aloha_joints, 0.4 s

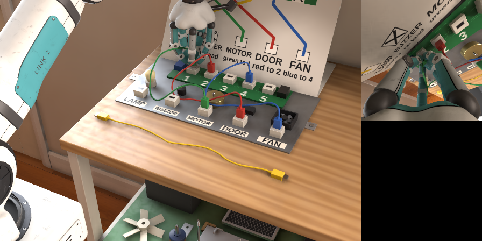R joints 0 55 58 1 69 -172, 750 7 873, -5 1 -100, -99 14 5, 10, tips 0 -8 147, 16 -4 150, 6 13 148, -8 14 149, -20 -7 154. Torso joints 613. Base. Camera -264 -532 1583, 68 39 -62, 47 -88 -4
[-0.004, 0.967, 1.006, 0.013, 1.212, -2.997, 0.06, 0.000, -0.008, 0.147, 0.016, -0.004, 0.150, 0.006, 0.013, 0.148, -0.008, 0.014, 0.149, -0.020, -0.007, 0.154, 0.613, 0.000, 0.000, 0.000]

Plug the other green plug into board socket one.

[-0.003, 0.983, 1.007, 0.014, 1.196, -2.999, 0.00, 0.000, 0.008, 0.137, 0.016, -0.004, 0.150, 0.000, 0.001, 0.142, -0.001, 0.003, 0.143, -0.020, -0.007, 0.154, 0.613, 0.000, 0.000, 0.000]
